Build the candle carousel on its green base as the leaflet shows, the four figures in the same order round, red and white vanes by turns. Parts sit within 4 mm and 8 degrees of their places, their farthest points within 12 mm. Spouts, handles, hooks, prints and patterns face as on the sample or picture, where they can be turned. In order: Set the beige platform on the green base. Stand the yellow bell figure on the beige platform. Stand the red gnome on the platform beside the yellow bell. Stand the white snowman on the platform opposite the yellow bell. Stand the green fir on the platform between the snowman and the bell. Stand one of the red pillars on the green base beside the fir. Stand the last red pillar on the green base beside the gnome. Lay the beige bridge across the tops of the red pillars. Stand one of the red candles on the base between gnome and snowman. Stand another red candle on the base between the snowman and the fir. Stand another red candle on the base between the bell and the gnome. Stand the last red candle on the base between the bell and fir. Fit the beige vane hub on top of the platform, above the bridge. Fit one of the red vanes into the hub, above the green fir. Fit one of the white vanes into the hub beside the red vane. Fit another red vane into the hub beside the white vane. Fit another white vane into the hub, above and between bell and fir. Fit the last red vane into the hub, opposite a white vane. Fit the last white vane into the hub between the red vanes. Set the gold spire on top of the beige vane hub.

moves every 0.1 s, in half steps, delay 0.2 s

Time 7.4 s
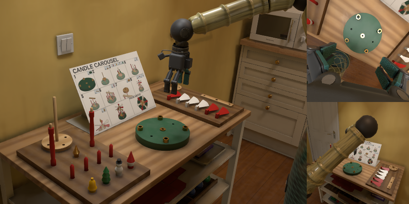C524 R528626571500600500545500589112e642532584

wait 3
Re498496502
hold
R500500498e496490502
Re494486503
Re494484503
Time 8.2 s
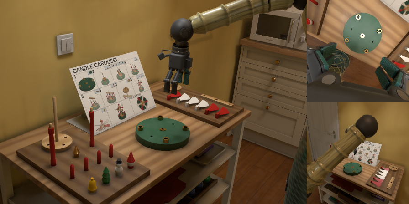C524 R528626572500600500545500589112e642532585

R500502498e494484505
Re492482505
Re492480505
Re492480505
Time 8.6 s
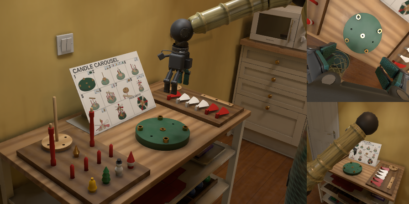C524 R528626571500600500545500589112e641528585

Re490478505
Re488476505
R500500500e489474507
Re487472507
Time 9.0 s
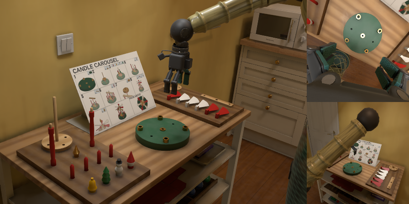C524 R528626571500600500545500589112e639524586

Re486470505
Re486472505
Re486472505
Re484472506
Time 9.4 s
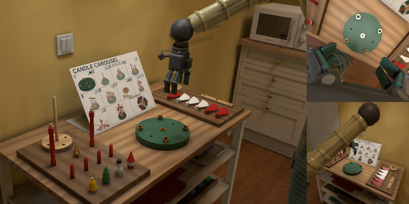C524 R528626572500600500545500589112e636518588

Re484472506
Re484472506
Re483472506
Re483470506
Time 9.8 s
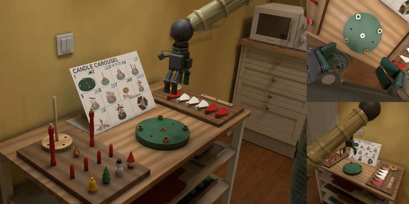C524 R528626572500600500545500589112e632512589

Re482470504
Re482472504
Re482474504
Re483474506
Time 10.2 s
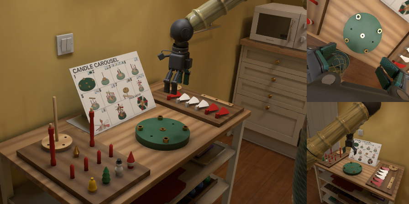C524 R528626571500600500545500589112e628505590

Re481474506
Re480472504
Re480474504
Re480474504
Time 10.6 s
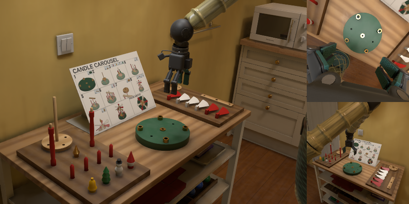C524 R528626572500600500545500589112e624499591

Re480474504
Re480474504
Re480474502
Re480476502
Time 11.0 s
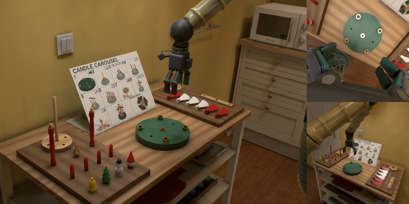C524 R528626571500600500545500589112e620494592

Re480478504
Re480476504
Re480478502
R500498498e484482502
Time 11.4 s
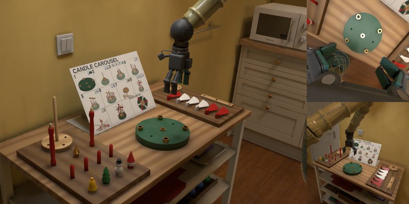C524 R528626571500600500545500589112e615489593

Re486484501
R500496500e488486501
Re490488501
Re492490501
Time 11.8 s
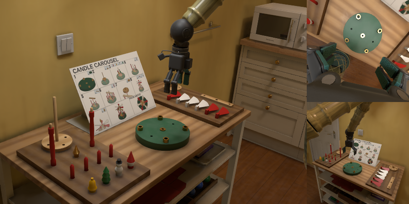C524 R528626571500600500545500589112e611484593

Re492490501
hold
hold
Re498496500
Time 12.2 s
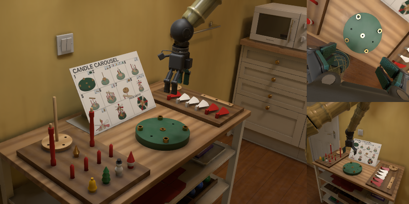C524 R528626572500600500545500589112e609482593

hold
hold
hold
hold
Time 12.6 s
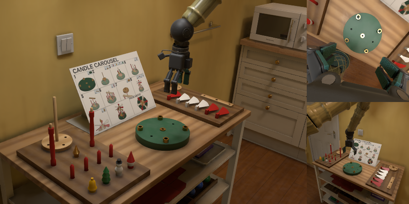C524 R528626572500600500545500589112e608481593

B501500500
B510500502
B524500505
B536500507
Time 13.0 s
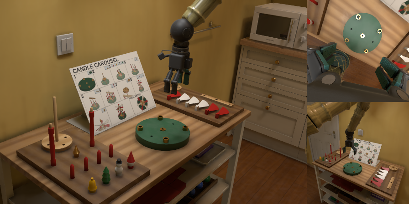C524 R528626572499600500545500589112e608482593

B543500509
B545500509
B540500508
B528500506
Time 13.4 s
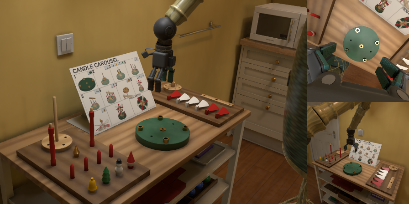C524 R509627577500600500543500590112e592481599

B513500503
hold
hold
hold
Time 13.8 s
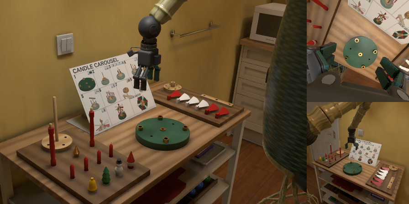C524 R498627579500600500542500591112e578482603

hold
hold
R500498498
R499496490498500502500
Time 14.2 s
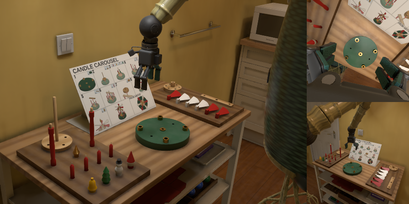C524 R499626579500600500542500591112e578481603

R490498483494498503500
R484500478492496503500e494504499
R477500472490496505500e489500495
R474496462489496507500e490502497
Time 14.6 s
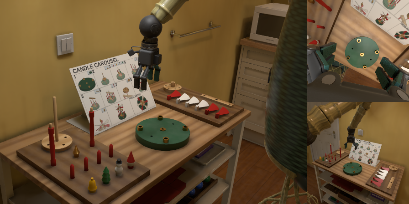C524 R498626577498600497541503591112e579482604

R469494453485494510500e490506499
R462494448483494512500e488508497
R454492444481494514500e486510497
R449488439480494516500e484512498
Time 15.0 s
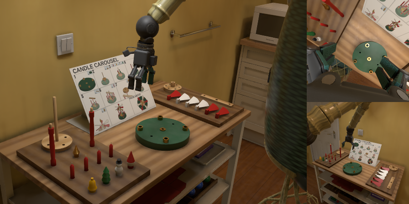C524 R491625568493599488537514592112e576483603

R445484435480494518500e484514500
R439480430478494520500e482516498
R432476429478496522500e480518498
R428474427479496526500e480520498
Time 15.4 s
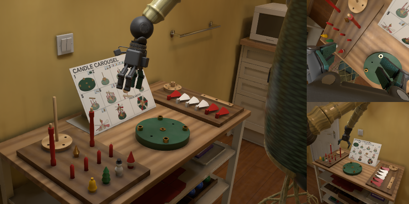C524 R480623555482595473530531590112e572485602

R422468428479498528500e480520498
R420464430479500530500e478522498
R417458434481502532500e478524498
R413456439483506532500e476526496
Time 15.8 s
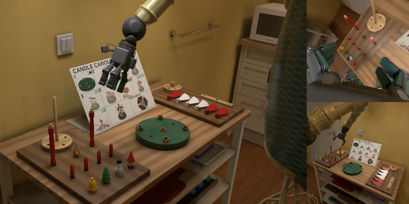C524 R464617539466584458520550585112e566488600

R414456445485508532500e476528496
R413454453489510531500e476532498
R415456458491514531500e474532497
R418458466493518529500e473530495
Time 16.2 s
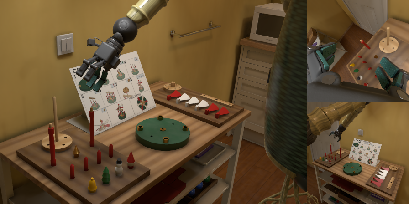C524 R445607526446569452510562578112e560493599

R421462476496520524500e473534495
R426466481500522522500e473536495
R433474489504524518500e473536493
R441482496505526514500e475538494
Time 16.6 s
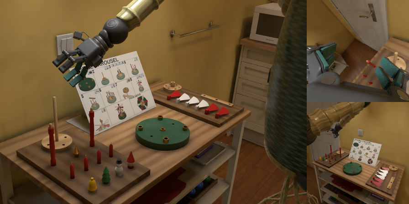C524 R427599520429556458508566574112e554498597

R450490499509526507500e475540494
R458500500510524501500e473540493
R468508501512524495500e475540493
R478516502513522489500e475540491
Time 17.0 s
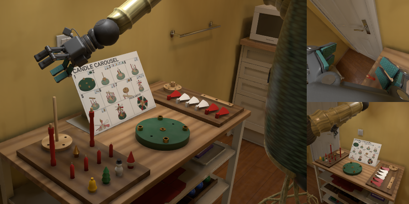C524 R415595519418552475517563576112e548505594

R488526505514520482500e477538490
R499536508516516478500e477540490
R509548513517514474500e479544492
R516556518519510468500e479542490
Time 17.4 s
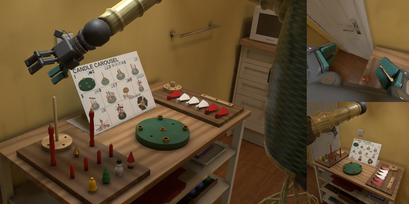C524 R411600520422562493535553578112e542513592

R526560515518506462500e481542490
R535560512516502460500e483538490
R541552510512500459500e485536491
R539540512506500461500e489524493
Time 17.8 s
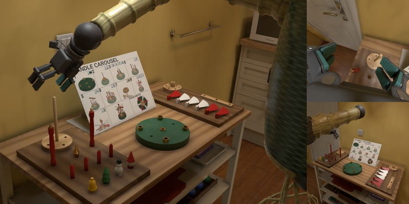C524 R415612524440580507551531581112e538522590

R538528516502500464500e493512495
R532514523499502466500
R527502527497504470500
R523496528495504474500e500488498
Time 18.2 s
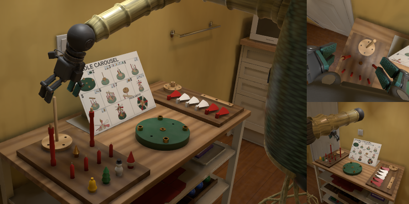C524 R424621527465593510556512582112e535528589

R521492526496506478500e500484498
R518488522496506480500e500486498
R516486518494504483500e502488500
R514488517492504485500e502488500
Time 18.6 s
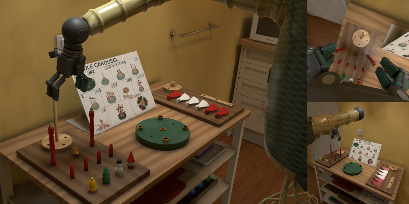C524 R429620533484598508561504579112e535526589

R511488513495504486500e500490498
R511488509495502488500e500490498
R509490505495500490500e500492498
R507492505497502492500e502494500
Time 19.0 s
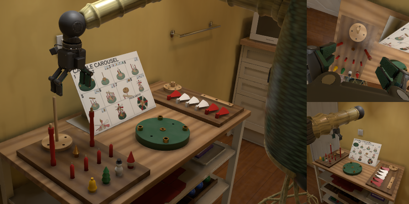C524 R432617536495600503563501578112e536524589

R504494504497502494500e502494500
R502496502
R502498500
hold
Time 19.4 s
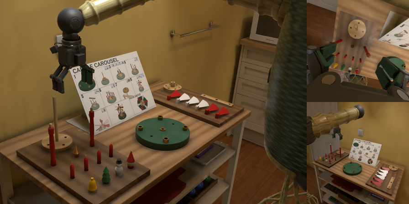C524 R434616537500600500564500577112e536522588

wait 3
R500498498
hold
hold
R498498498500500500460
R490490501500500500460
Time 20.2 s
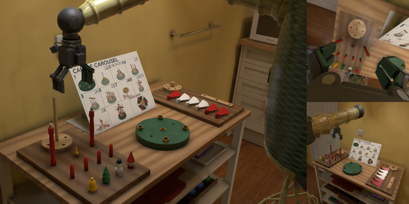C524 R434616537500600500564500577112e536522588

R477484506500500500460
R445496516500500500460
R422516522500500498463
R422534522
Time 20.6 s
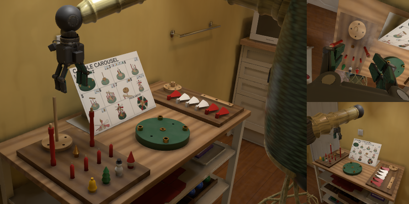C524 R431614538500600500564500577071e535522587

R440542518
R467536511500498502500
R490524503
R498512500
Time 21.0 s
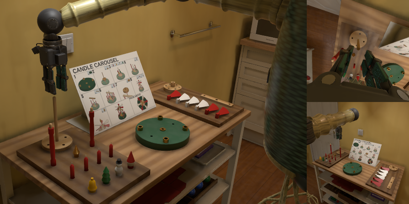C524 R416620543502600500564499577035e526530578

hold
hold
R500500498
hold
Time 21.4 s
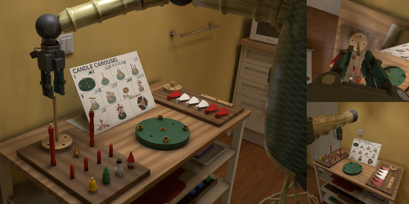C524 R414623543501600500563500577035e524533576

R500510504
R501524506500502502500
R498542504
R498554502502500502500
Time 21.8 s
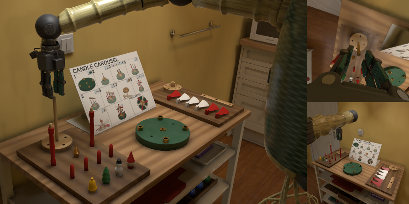C524 R414624543501600500563500577035e524533576

R500552500
R502542498
R500526498
R502516498
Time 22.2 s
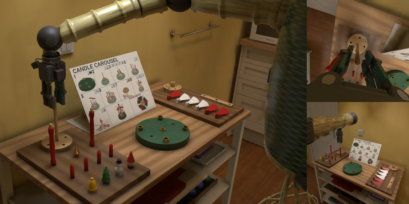C524 R414635544500600501564500577035e524539576

R500508498
hold
hold
hold
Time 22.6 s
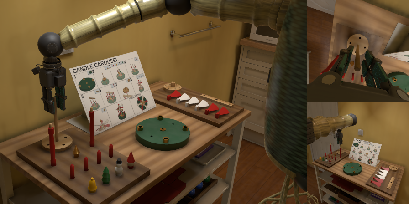C524 R414639544499600501564500577035e523541575

R502498500500502500466
hold
R500500500
hold
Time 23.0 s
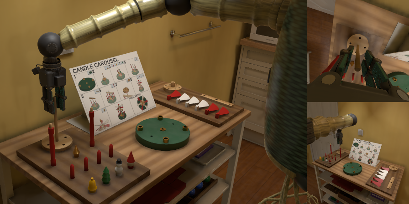C524 R414639544499600501564500577027e523541575

hold
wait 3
R500486500
R500470500
R500442500
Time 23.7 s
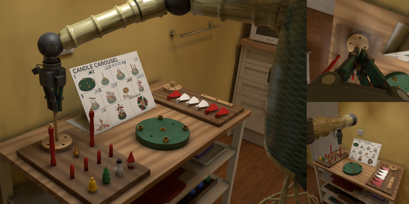C524 R414639544500600501564500577005e523541575

R504422502
R515406512
R529406527
R547418547
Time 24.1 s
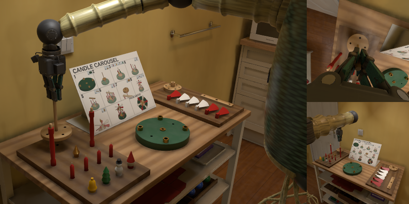C524 R415625544499600501564500577005e525535577

R563440562
R574466571
R580486574
R582498576
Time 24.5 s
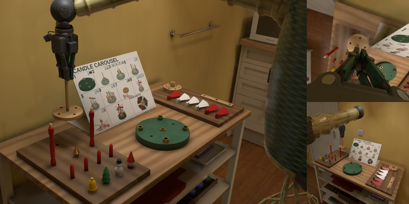C524 R426610555499600501564500577005e535523588

R584506574
R590508569
R595508561
R600510550
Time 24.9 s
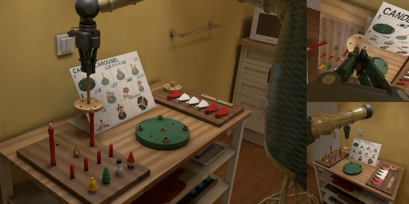C524 R444610571499600501564500577005e553520603

R603510540
R608508529
R610508519
R609508509
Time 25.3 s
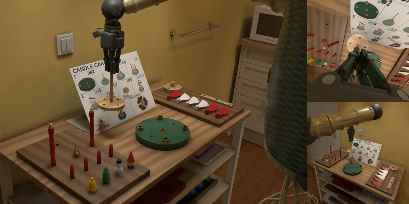C524 R466612582499600501564500577005e573519615

R611508501
R610510493
R610514491
R610522491e593522521
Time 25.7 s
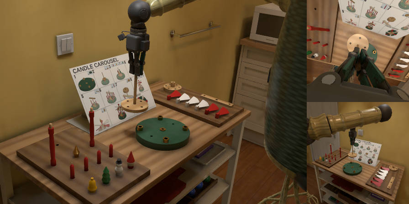C524 R490614583499600501564500577005e595519623

R601528490e586530517
R582540492e564530512
R558548494e539522506
R530542495
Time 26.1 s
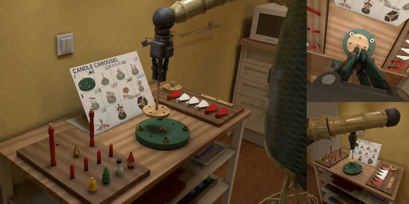C524 R513619581499600501564500577005e615523628

R510530497
R502518498
R500508498
hold
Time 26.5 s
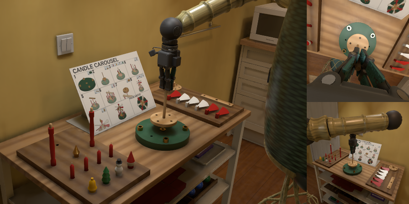C524 R519628581500600501564500577005e620527629

R498500498
hold
hold
hold
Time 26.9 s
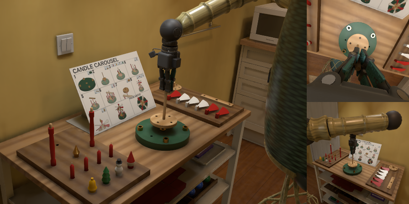C524 R518629581499600501564500577005e620527629

R500504498
R498510496
R498514498
R500514500
R502512500
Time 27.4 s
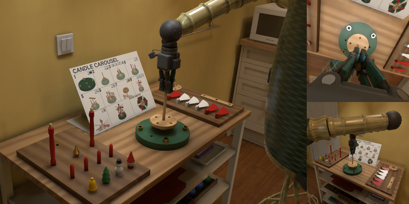C524 R518630581499600501564500577005e619528629

R502510498
hold
hold
hold
